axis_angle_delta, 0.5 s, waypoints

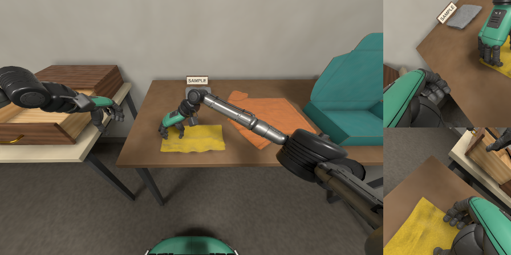R 532 81 19, 0 1 -100, 0 100 1, 48, tips 15 15 124, 21 78 125, 4 78 125, -13 79 121, -28 81 109. L 484 274 138, 1 1 -100, -97 26 -1, 52, tips 15 -14 124, 21 -81 125, 3 -81 125, -12 -81 121, -27 -83 109. Base. Head 0 36. Camera 163 0 452, 70 0 -72, 0 -100 0

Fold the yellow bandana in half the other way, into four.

right position: 0.0 0.0 -0.7; gripper: 4.8; thumb: 0.0 0.0 0.0; index: 0.0 0.1 0.0; middle: 0.0 0.0 0.0; ring: 0.0 0.0 0.0; little: 0.1 0.0 0.1
left position: 0.0 0.0 0.0; gripper: 5.3; thumb: 0.0 0.0 0.0; index: 0.0 0.0 0.0; ring: 0.0 0.0 0.0; little: 0.0 0.0 0.0
base: 0.0 0.0 0.0
